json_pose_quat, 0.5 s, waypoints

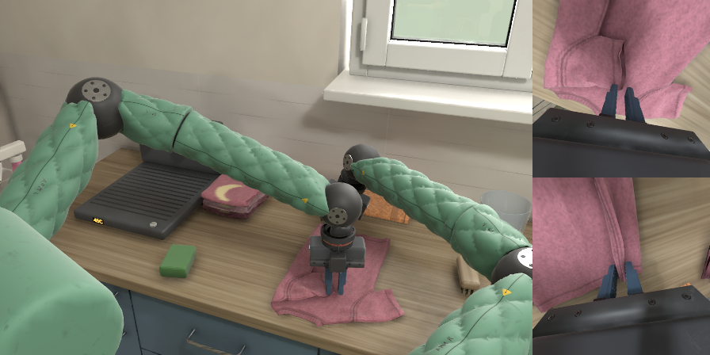R 916 -78 29, -1 31 -95, 0 95 31, 16. L 690 -156 34, 0 0 -100, 34 -94 0, 14. Camera -114 -372 744, 80 37 -47, 41 -91 -2
{"right": {"position": [0.916, -0.078, 0.029], "rotation": [0.002, 0.003, -0.988, -0.155], "gripper": 0.016}, "left": {"position": [0.690, -0.156, 0.034], "rotation": [0.000, 0.985, 0.172, 0.001], "gripper": 0.014}}

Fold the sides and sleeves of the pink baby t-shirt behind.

{"right": {"position": [0.915, -0.083, 0.066], "rotation": [0.001, 0.003, -0.988, -0.152]}, "left": {"position": [0.690, -0.155, 0.069], "rotation": [0.001, 0.985, 0.170, 0.001]}}
